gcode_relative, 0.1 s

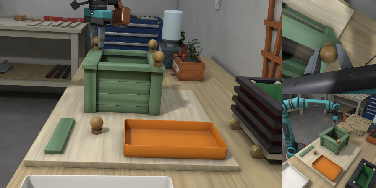R 508 316 201, 0 0 -100, -60 80 0, 34. Camera 542 -795 396, 12 94 -33, 99 -10 6

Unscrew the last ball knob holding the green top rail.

G91 G1 X0.0 Y0.0 Z0.0 A0.0 B0.0 C12.0 S0.8
